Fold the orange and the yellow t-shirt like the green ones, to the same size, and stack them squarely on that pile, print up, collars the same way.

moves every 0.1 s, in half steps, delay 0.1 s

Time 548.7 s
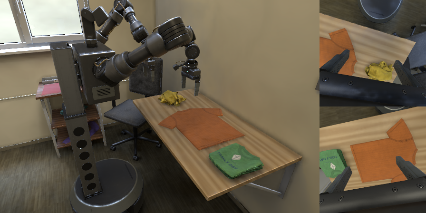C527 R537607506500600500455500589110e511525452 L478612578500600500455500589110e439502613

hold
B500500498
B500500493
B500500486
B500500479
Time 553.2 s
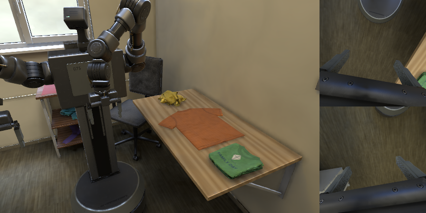C527 R369606377500600500589500545110e314525403 L441612436500600500589500545110e476503474

B559500500
R500500500 B563500500
B562500500
B560500500
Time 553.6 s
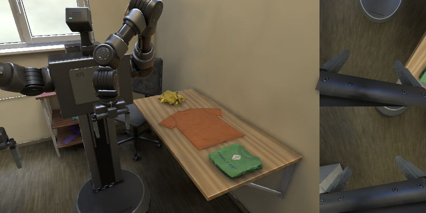C527 R380606355500600500589500545110e324525385 L452613415500600500589500545110e485503456

B555500500
B548500500
B538500500
B527500500
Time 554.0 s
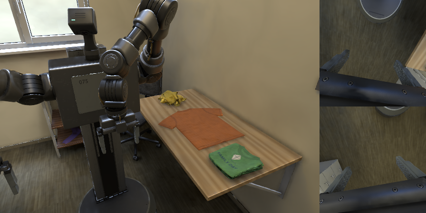C527 R390607334500600500589500545110e335525363 L462613393500600500589500545110e496503434

B514500500
hold
L498496507
hold
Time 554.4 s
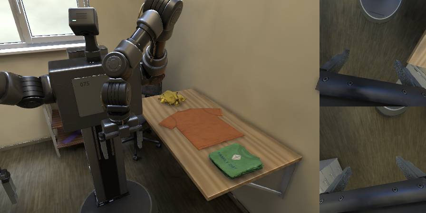C527 R393607330500600500589500545110e338525356 L465613389500600500589500545110e500503427

hold
hold
hold
hold
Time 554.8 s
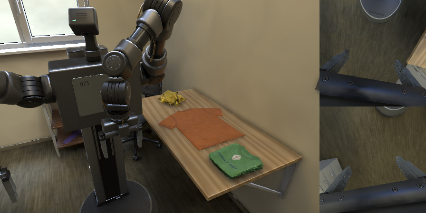C527 R393607330500600500589500545110e338525356 L465613389500600500589500545110e499503428

hold
B500500502
B501500506
B502500513
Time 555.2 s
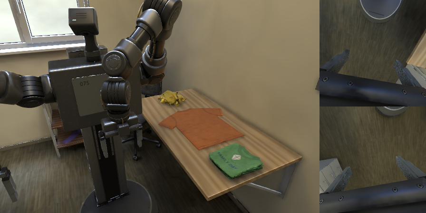C527 R393606330500600500589500546110e339525356 L465612390500600500589500546110e500502428

B503500521
L503500501 B504500528
R504500501 B505500534
B506500540
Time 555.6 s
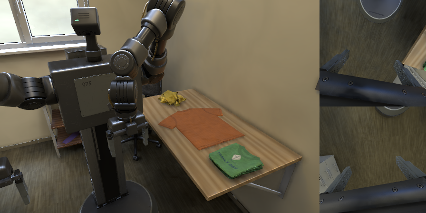C527 R404606327500600500586500552110e346525350 L471612392500600500586500552110e503502431

B507500546
L503500501 B508500552
L503500501 B509500558
R503498501 B510501563
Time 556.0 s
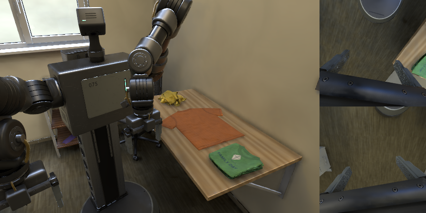C527 R431607323500600500576500565110e372525335 L487612398500600500576500565110e512502444

B510501567
B511501570
B511501573
B511501576
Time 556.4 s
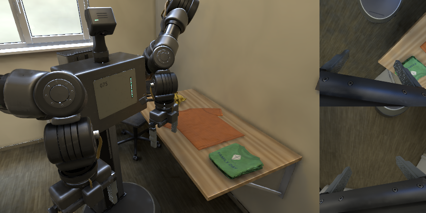C527 R462607324500600500562500578110e397525326 L503613408500600500562500578110e518502456

B512501580
B513501580
R503500501 B513501581
L501500502 B512501582
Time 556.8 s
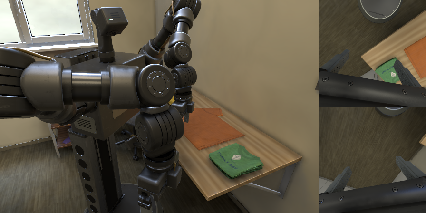C527 R501607334500600500541500591110e437525321 L520613426500600500541500591110e523502475

B512501584
B512501582
R499498503 B513501581
B513501579
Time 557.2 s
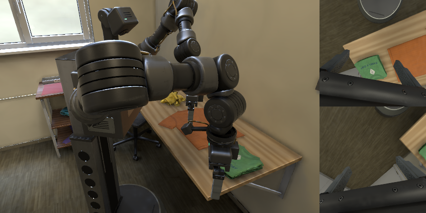C527 R537607354500600500517500599110e479525325 L532613448500600500517500599110e523502496

B512501577
B511501574
B510501571
B510501567
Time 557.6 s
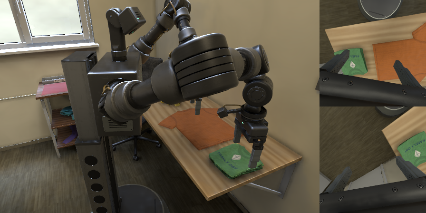C527 R566607381500600500493500600110e516525339 L539613470500600500493500600110e518502515

B510501562
B509501557
R499500498 B508501552
B507501547
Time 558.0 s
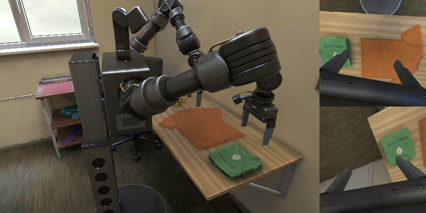C527 R584607406500600500475500597110e544525356 L540613489500600500474500597110e511502530

B506501541
L499500498 B505501535
B504501529
R499500498 B503501522
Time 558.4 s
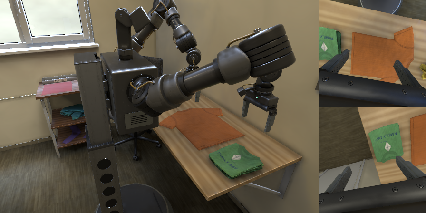C527 R592606424500600500463500593110e559525371 L539613501500600500463500593110e504502539

L499498498 B502501515
R497498497 B501501509
hold
R499500498
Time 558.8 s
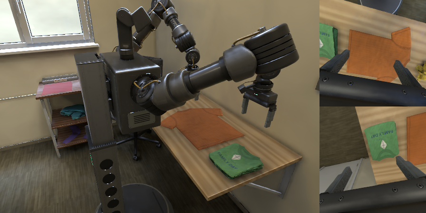C527 R594606430500600500459500591110e565525377 L538612505500600500459500591110e502502542

hold
hold
hold
R494502506500496500460 L495506504500496500460 B500500500
R487504511500490500460 L490512507500490500460
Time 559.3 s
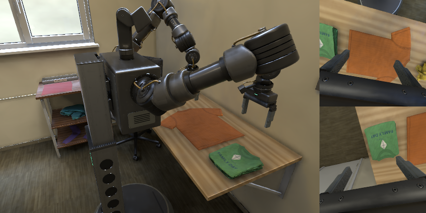C527 R594607430500600500459500591110e565525377 L538613505500600500459500591110e502503542

R480508517500484500460 L485520511500484500460
R474512525500480500460 L480526517500480500460
R468520531500474500460 L475534521500474500460
R461524536500468500464 L470540524500468500468
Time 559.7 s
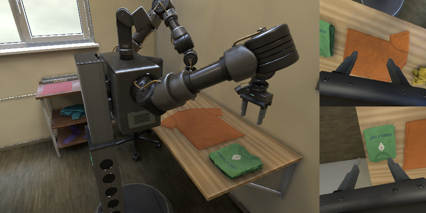C527 R590608433500600500451500587068e566525378 L535616507500600500450500587066e503504544

R458530539500466500500 L469544527500466500500
R456534539500464500500 L465548528500464500500
R458538541500462500500e516504537 L465548528500462500500e518522517
R458542541501460502500e518506543 L463550529500460500500e521526519
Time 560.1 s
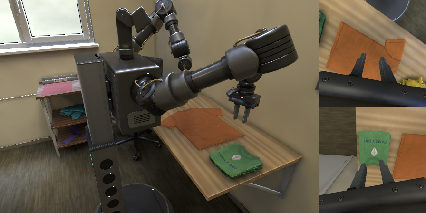C527 R581615441500600500429500570032e569526385 L528626513500600500429500570034e507509549

R458546541501462502500 L463548529500462500500e526540536
R458546541500462500500 L463548529500462500500e528548541
R460550540500462500500 L465550528500462500500e529552539
R460552540500462500500 L466550530500462500500e528558541
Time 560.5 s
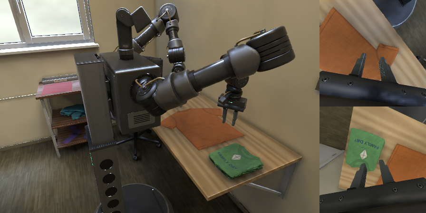C527 R574623449500600500414500551032e573528393 L522635517500600500414500551034e511516555

R462554538500462500500 L465548528500462500500e525556538
R462554538503462501500 L465548528500462500500e522554531
R464556537503462501500 L463548529500462500500e522562535
R465558536500462500500 L463550529500462500500e521568538
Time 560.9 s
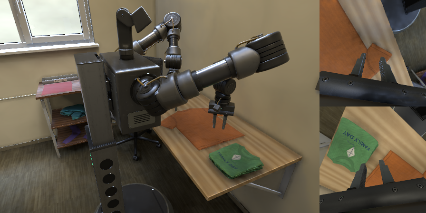C527 R565636457500600500403500523032e579535408 L514647524500600500403500523034e517530564

R465560536500460500500 L463550529500462500500e518570536
R465562536500462500500 L466550530500462500500e513576540
R465564536500462500500 L465548528500462500500e509580541
R469566533500462500500 L464548526500462500500e507574534
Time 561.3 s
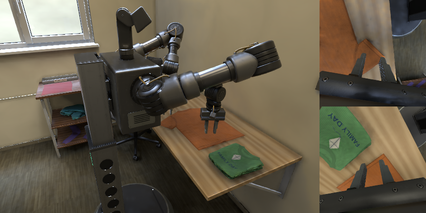C527 R558648465500600500400500496032e582545423 L506657530500600499400500496034e520546573

R471568533500464500500 L464546526500464500500e507552515
R474570529502466499500 L468544525500466500500e510526493
R478562524502472499500 L475536521502472499500e511516490
R483554518500476500500 L478528518503476501500e506524500
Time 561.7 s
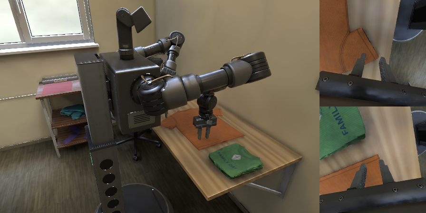C527 R552663471500600500404500471032e583557435 L499666535500600500404500471034e522553574

R488540514500482500500 L483522514501482502500
R491530511500488500500 L487516511500488500500
R496516506502494499500 L494508506
L498502501500498500500
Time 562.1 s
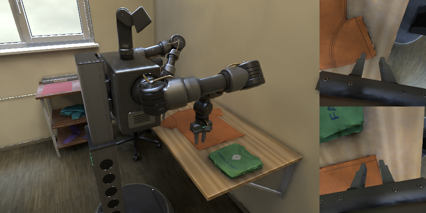C527 R550670474500600500408500461032e583563439 L496670538500600500408500460034e522557576

L499500498
R500498500500500500500
hold
R500502500 L500502500
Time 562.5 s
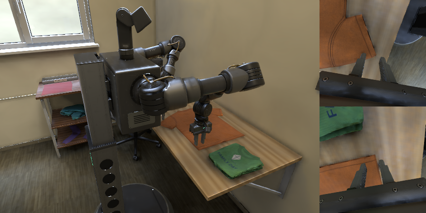C527 R549671474500600500408500460032e583563439 L496671538500600500409500459034e522558576

R500508500 L500506500e496514514
R500512500 L500512500e494526521
R500516500 L501518502e495534516
R500520500 L501520502e496536514
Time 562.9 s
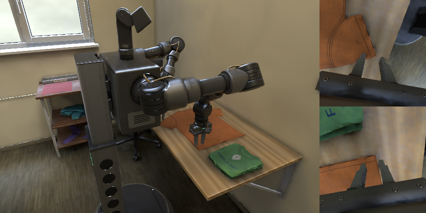C527 R550672474500600500408500460032e583565439 L496672538500600500409500460034e521561578

R499522498 L502520499e493538519
R502520499 L502520499e492538520
R502520499 L501522502e493536517
R500518500 L501518502e493532517
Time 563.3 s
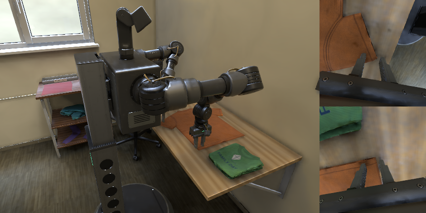C527 R550677474500600500408500460032e583570439 L496677538500600500409500460034e520570583

R500514500e501520496 L501514502e492526515
R500510500e502520493 L500510500e492520509
hold
hold
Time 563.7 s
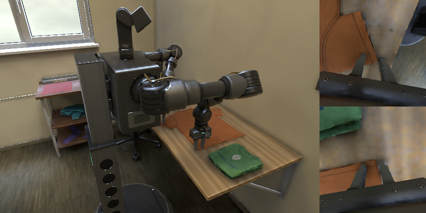C527 R550679474500600500408500460032e583572439 L496679538500600500408500460034e518574585

R500504500
hold
R499504498498500501497 L500504500500500500497
hold
hold
